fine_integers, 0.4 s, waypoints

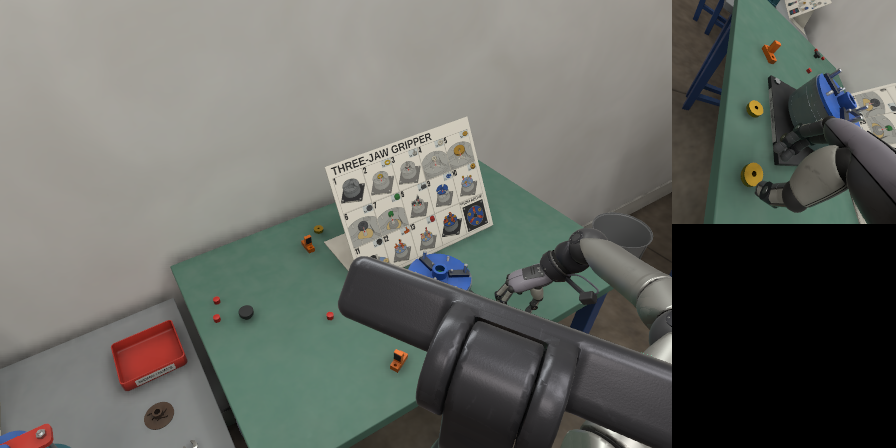R 489 -389 906, -1 0 -100, 41 91 0, 34, tips 12 16 104, 20 63 105, 6 63 105, -8 34 55. Base. Camera -77 108 1721, 75 -16 -64, -25 -97 -5
48887,-38868,90624,-6539,-30646,-31,3376,1247,1631,10437,1983,6258,10514,557,6276,10548,-840,3402,5544,0,0,0

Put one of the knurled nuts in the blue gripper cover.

48770,-38787,86551,-6481,-30715,41,3367,1264,1633,10441,1980,6266,10511,554,6259,10576,-764,3402,5550,-1,-1,1
